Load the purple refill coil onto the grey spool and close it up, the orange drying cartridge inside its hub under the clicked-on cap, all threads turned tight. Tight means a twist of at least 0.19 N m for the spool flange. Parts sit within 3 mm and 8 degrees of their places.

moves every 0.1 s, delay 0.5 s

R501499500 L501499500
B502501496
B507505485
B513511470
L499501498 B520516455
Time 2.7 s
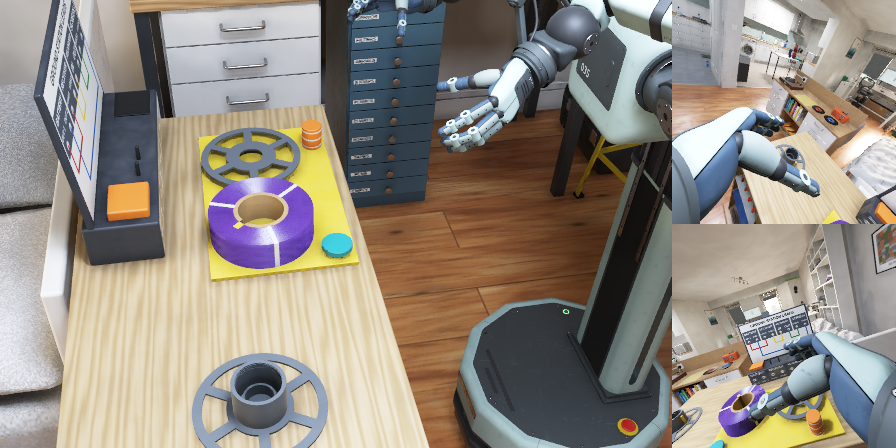C541 R521670592463528411408478531081t513490603i518589604m503590605r489590602e598657687 L538640471409540509505489599080t513510603i518411604m503411605r489410602e633611461

B525519443
B530522433
B532524428
B534525425
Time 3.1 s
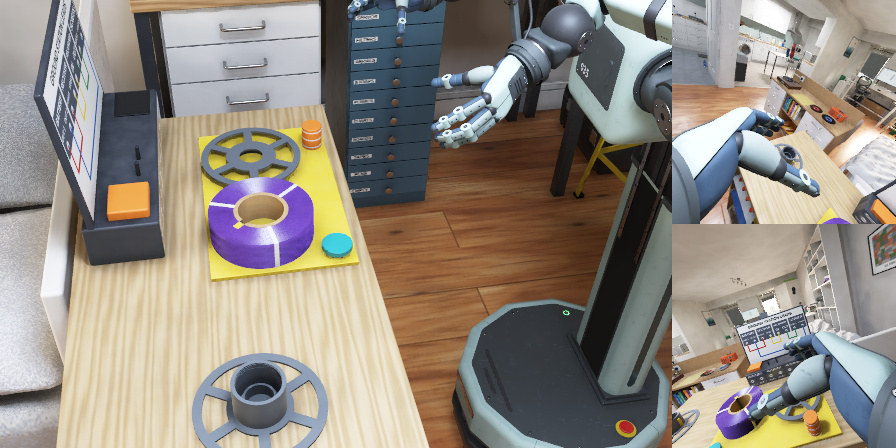C541 R520669594461528412408478534081t513490603i518589604m503590605r489590602e599657687 L535639473409540511508489599080t513510603i518411604m503411605r489410602e630611461

B533524427
B531522430
B527520438
B522517450
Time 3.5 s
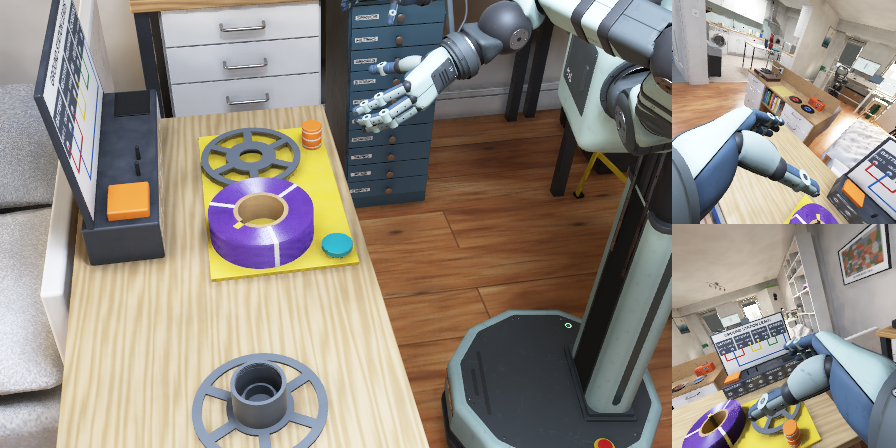C541 R516669606446528420416478549081t513490603i518589604m503590605r489590602e610657684 L509640484413540527524489596080t513510603i518411604m503411605r489410602e605611456

B516513463
B510507478
hold
hold
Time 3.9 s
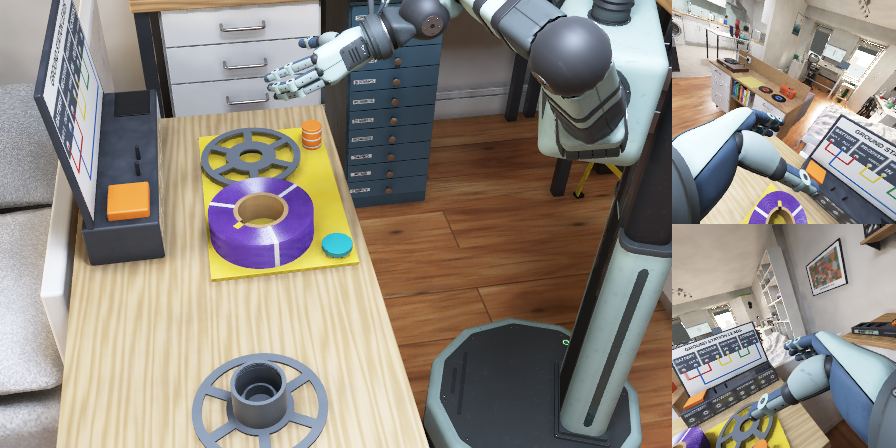C541 R515670621431528433428479566081t513490603i518589604m503590605r489590602e623657678 L483640503420540544544489589080t513510603i518411604m503411605r489410602e570611456

hold
hold
hold
hold
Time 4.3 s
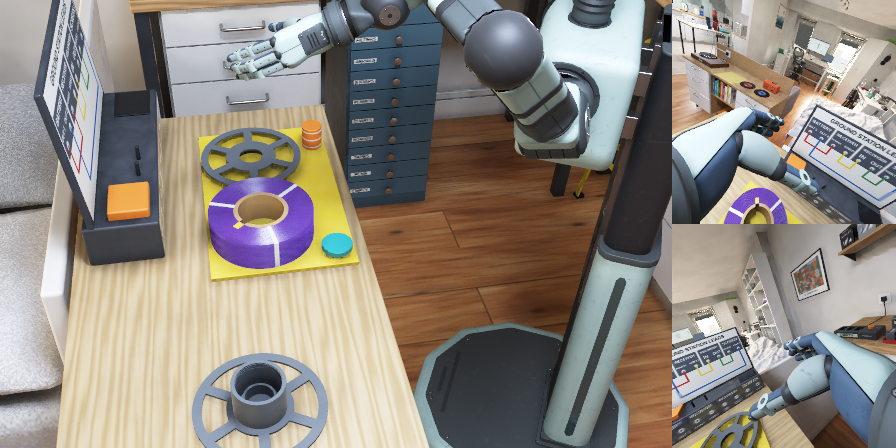C541 R515669628425528440434478572081t513490603i518589604m503590605r489590602e630657674 L472640514425540552552489585080t513510603i518411604m503411605r489410602e551611460

hold
Li501500500r500513501
Li502500500m501500500r500537494
L502499499m502500500r502552471
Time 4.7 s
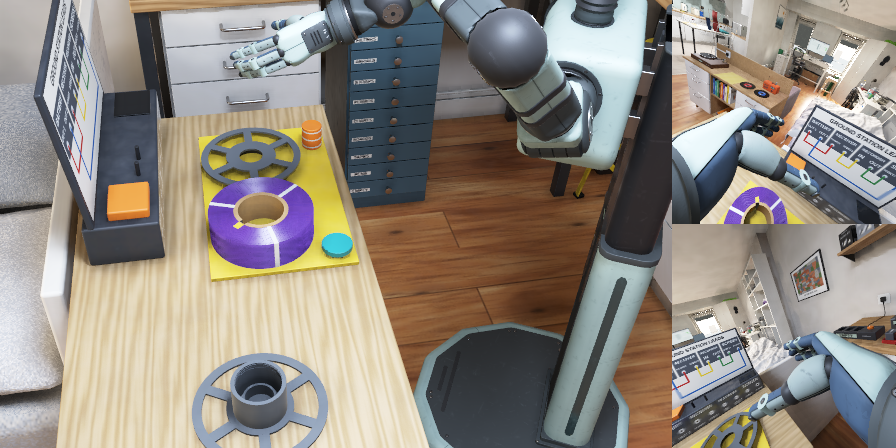C541 R516669629425528440434478572081t513490603i518589604m503590605r489590602e630657674 L474640514424540552552489585080t513510603i518411604m503411605r489410602e551611460

Lr502539456
Lr502518465
R501499499
Lr500501494
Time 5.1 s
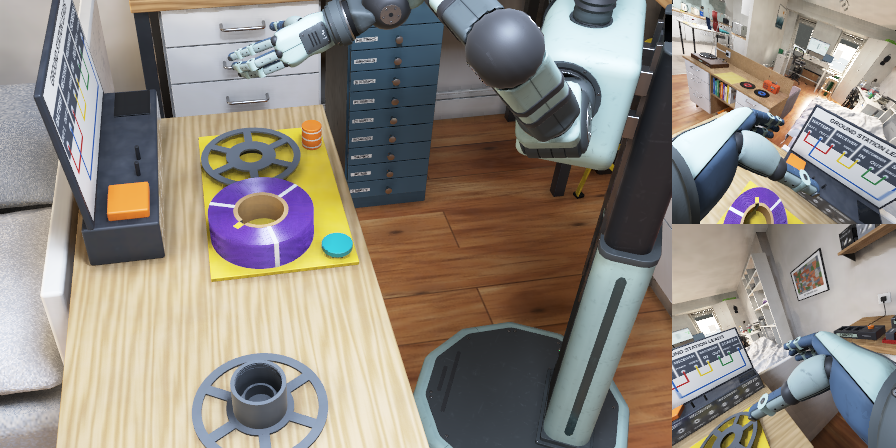C541 R516669628425528440434479572081t513490603i518589604m503590605r489590602e630657674 L473640514424540552552489585080t513510603i518411604m503411605r489419603e551611460

Lt500499500i500504501m500501500r500500496
L500502499499501499500t500496501i500507501m500504500
L499505499498502498500t500495501i500507501m500505500
L497511499496504496500t500493501i500505500m500505500
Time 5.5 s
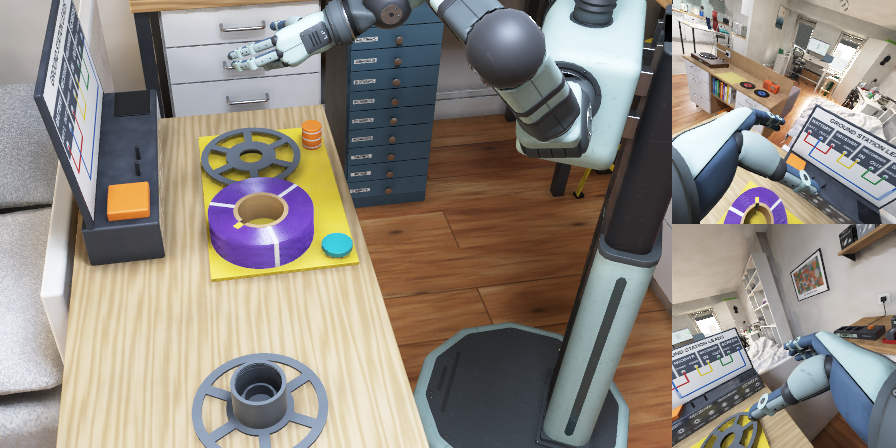C541 R516669628425528440434479572081t513490603i518589604m503590605r489590602e630657674 L473640514424540552552489585080t513510603i520411604m505411605r491466561e551611460

L495517499494506494500m500505500
L493523499492507492500m500501500
L492527499490509490500t500488501i500505500m500506500r500499498
L491529500489510489500t500499500i500499500m500502500r500499500
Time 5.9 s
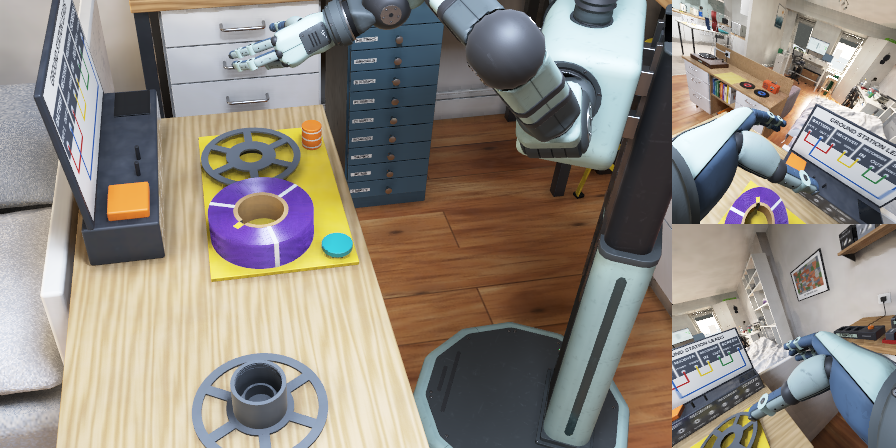C541 R516669628425528440434478572081t513490603i518589604m503590605r489590602e630657674 L473641514425542552553489584080t513508604i520417605m505413605r491467556e551612460

L490529500489510489500
L491529500490510490500r500500501
L491529500490510490500
L491530500489510489500
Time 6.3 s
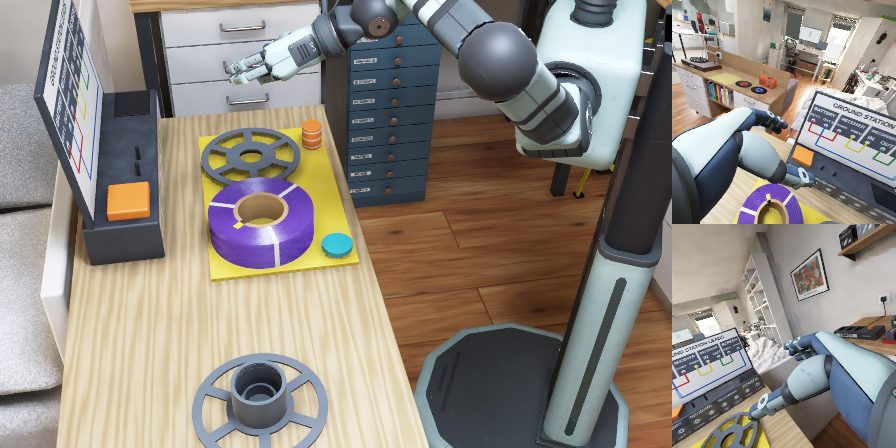C541 R516669628425528440434478572081t513490603i518589604m503590605r489590602e630657674 L471647514433551554558491581070t513502605i520420605m505418605r491467556e549615458

L491530501489510489500
L490530501489510490500
L490530501489510490500
L491530501489510489500e482507515
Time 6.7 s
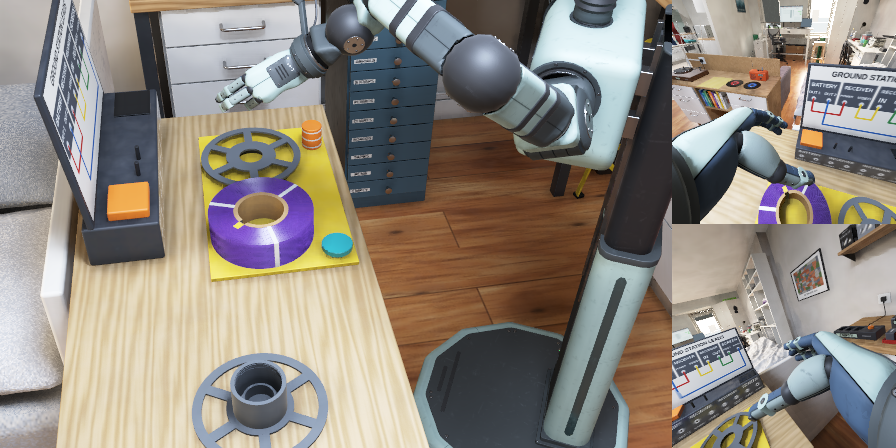C541 R516669628425528440434479572081t513490603i518589604m503590605r489590602e630657674 L467660515451569553568493573068t513500605i520420605m505420605r491466556e545618457

L491530501489510489500e482507517
L490531501490510489500
L490530501490510490500
L491530501489510490500
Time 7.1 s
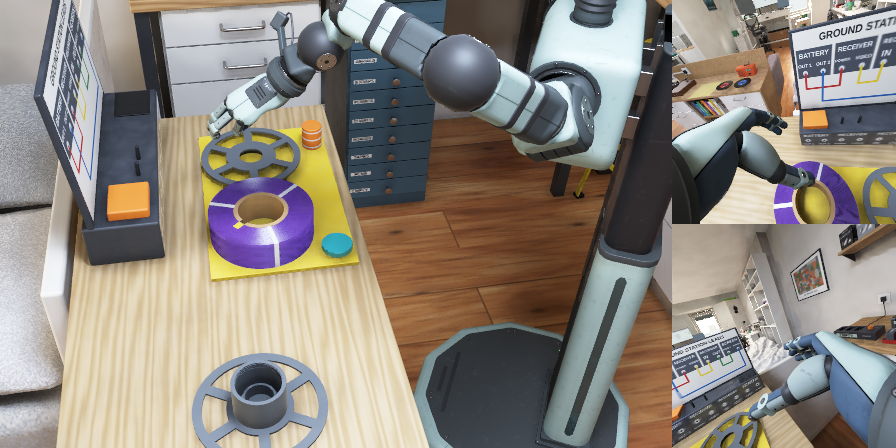C541 R516669628425528440434478572081t513490603i518589604m503590605r489590602e630657674 L463676515473585546578492562068t513501605i520420605m505420605r491466556e539620461

L491531502489510490500
L491533502489510489500
L491534502489510489500
L492535501491509491500
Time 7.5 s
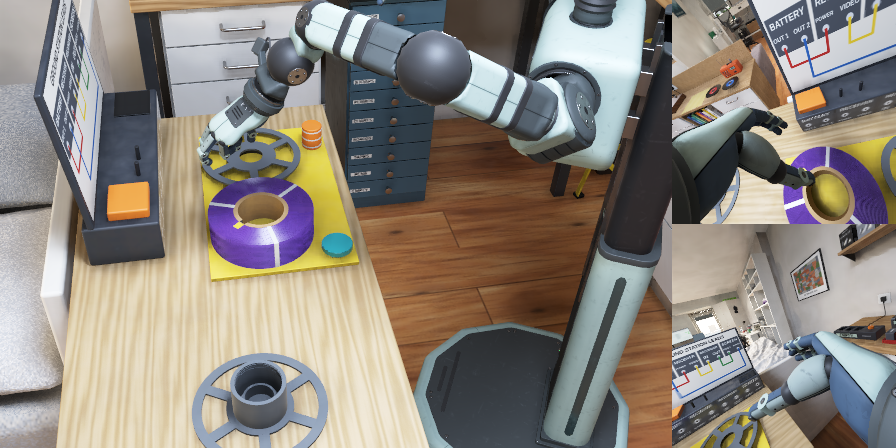C541 R516669628425528440434478572081t513490603i518589604m503590605r489590602e630657674 L459689515494594535585486551068t513501605i520420605m505420605r491466556e532623468

L494535501493507494500
L498528500496504497500
L500518499498501499500
L501509499
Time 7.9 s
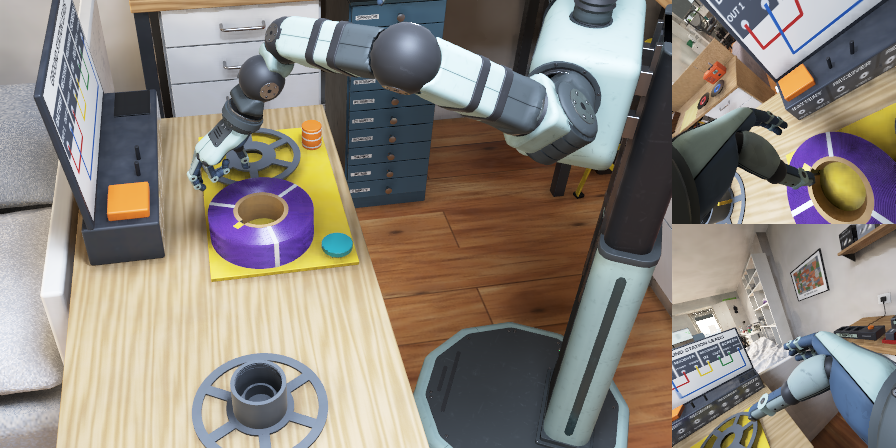C541 R516669628425528440434478572081t513490603i518589604m503590605r489590602e630657674 L456703516513597519589480541068t513501605i520420605m505420605r491466556e524626479

L501503499500500500500
hold
hold
hold
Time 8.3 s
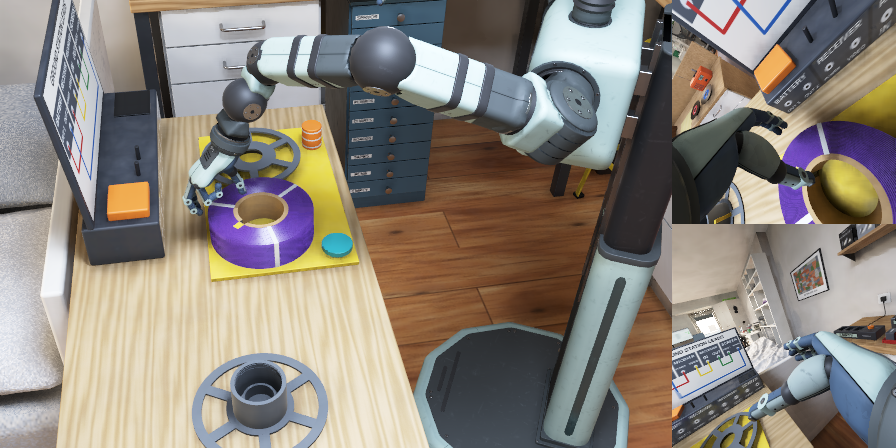C541 R516669628425528440434479572081t513490603i518589604m503590605r489590602e630657674 L454716516523597509590475535068t513501605i520420605m505420605r491466556e518632489

hold
L502498499
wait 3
L502503499
L503507498
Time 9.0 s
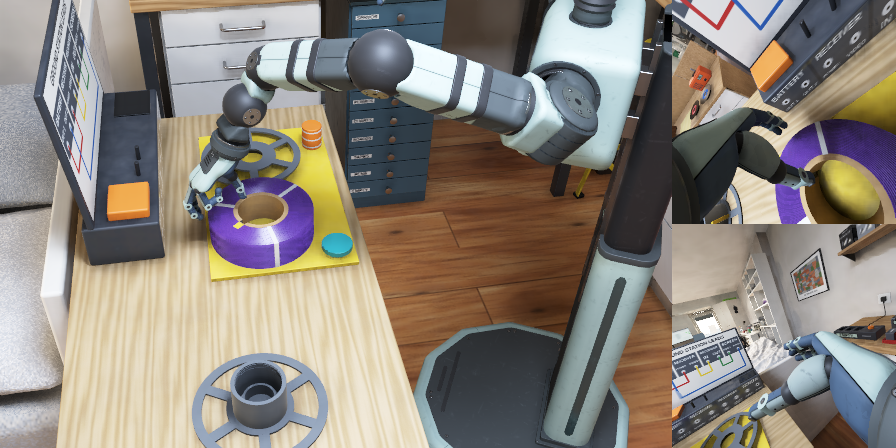C541 R516669628425528440434478572081t513490603i518589604m503590605r489590602e630657674 L454717516523597509590475535068t513501605i520420605m505420605r491466556e518634490

L504512497500499499500
L503515498
L502517499
L502517499t500499500i500502500m500502500
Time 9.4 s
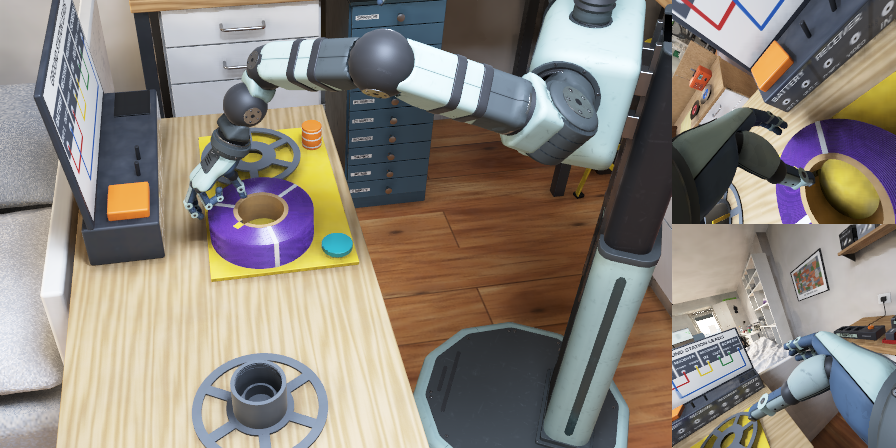C541 R516669628425528440434479572081t513490603i518589604m503590605r489590602e630657674 L454717516523597509590475536068t513501605i520420605m505420605r491466556e518633489

L502514499t500496500i500505500m500505500
L501510499
Lt500490501i500505501m500505500r500500499
L501501499t499500500i500501500m500501500
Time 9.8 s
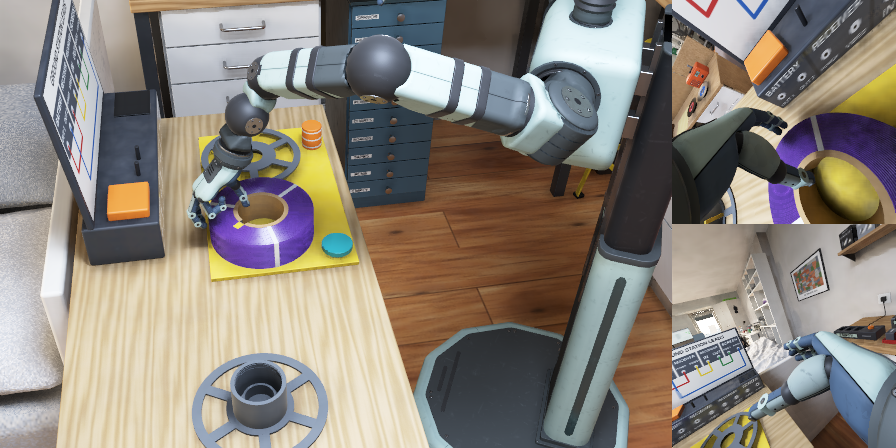C541 R516669628425528440434478572081t513490603i518589604m503590605r489590602e630657674 L455722515524597509590474536068t513501605i520420605m505420605r491466556e517635489

Lt500496500i500502500m500503500
Lt501486499i500507500m500507499r500500498
Lt500501500i500501500m500503500r500500501
Lt500502499
